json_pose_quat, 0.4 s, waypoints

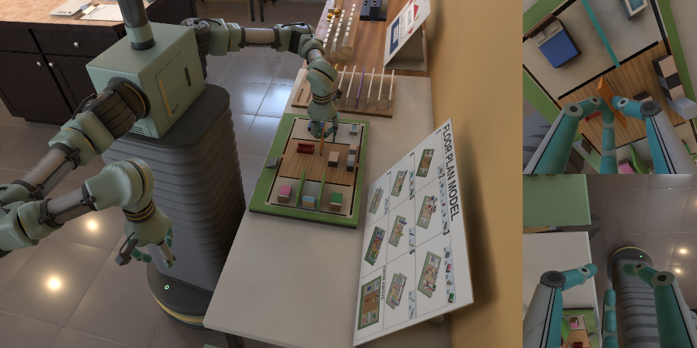R 280 -432 210, 0 0 -100, -91 42 0, 44, tips 0 -30 147, 26 15 147, -26 15 147. L 469 226 91, 1 8 -100, 99 13 2, 1, tips 0 11 145, 5 -5 144, -5 -5 143. Base. Camera 726 -774 928, -32 64 -70, 92 38 -8
{"right": {"position": [0.280, -0.432, 0.210], "rotation": [0.001, 0.539, -0.842, -0.002], "gripper": 0.044, "thumb": [0.000, -0.030, 0.147], "index": [0.026, 0.015, 0.147], "middle": [-0.026, 0.015, 0.147]}, "left": {"position": [0.469, 0.226, 0.091], "rotation": [0.021, -0.657, -0.752, -0.035], "gripper": 0.001, "thumb": [0.000, 0.011, 0.145], "index": [0.005, -0.005, 0.144], "middle": [-0.005, -0.005, 0.143]}, "base": [0.000, 0.000, 0.000]}

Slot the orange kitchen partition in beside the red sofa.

{"right": {"index": [0.025, 0.015, 0.147]}, "left": {"position": [0.470, 0.223, 0.081], "rotation": [0.028, -0.658, -0.751, -0.034], "gripper": 0.023, "thumb": [0.000, -0.013, 0.129], "index": [-0.019, 0.011, 0.121], "middle": [0.019, 0.011, 0.122]}}
